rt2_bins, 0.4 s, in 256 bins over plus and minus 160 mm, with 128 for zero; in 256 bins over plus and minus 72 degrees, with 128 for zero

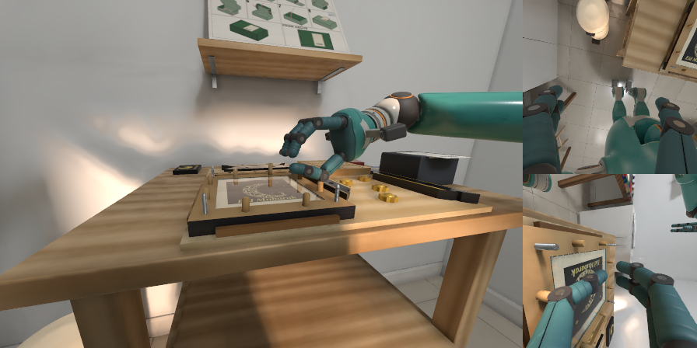R 408 -184 886, 0 94 -34, 0 34 94, 11, tips 0 -12 144, 12 17 147, -12 16 146. L 358 193 1070, 0 0 -100, 0 -100 0, 126, tips 0 75 145, 12 -74 147, -12 -74 147. Base. Camera 177 -34 925, 91 -36 -22, -37 -93 0

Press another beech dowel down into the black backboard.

0 134 128 147 128 128 128 199 128 125 128 128 128 128 128 128 128 128 128 128 128 128 128 0 128 128 128 128 128 128 128 128 128 128 128 128
